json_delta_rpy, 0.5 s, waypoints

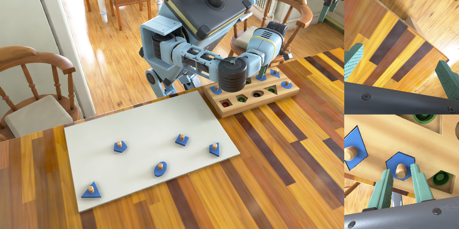R 387 50 67, 0 0 -100, 16 -99 0, 28. L 463 401 245, 0 0 -100, 0 100 0, 110. Base. Camera 748 -935 853, -46 49 -74, 73 68 0

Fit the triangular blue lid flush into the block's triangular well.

{"right": {"position": {"x": -12.1, "y": -95.9, "z": 26.7}, "rotation": {"roll": 0.0, "pitch": 0.3, "yaw": 1.8}, "grip": 0.30}, "left": {"position": {"x": -0.2, "y": 0.0, "z": 0.1}}, "base": {"forward": -0.1, "left": 0.1, "turn_left": 0.0}}
